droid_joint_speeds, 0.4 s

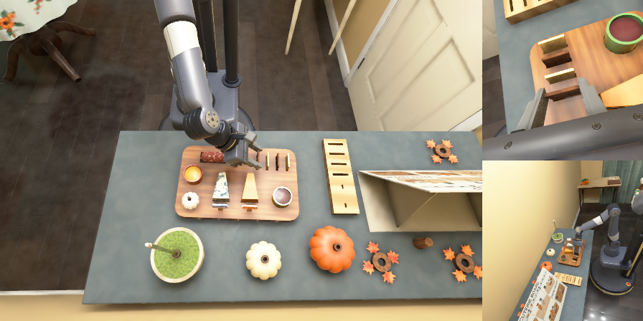R joints -14 15 101 47 60 -96, 413 234 71, 4 66 -75, 100 -5 1, 46. Torso joints 256. Base. Camera 724 166 734, -41 3 -91, 1 100 2

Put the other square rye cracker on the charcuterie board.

[0.00, 0.05, 0.06, 0.05, -0.08, -0.10, 0.59, 0.000, 0.000, 0.000, 0.000]
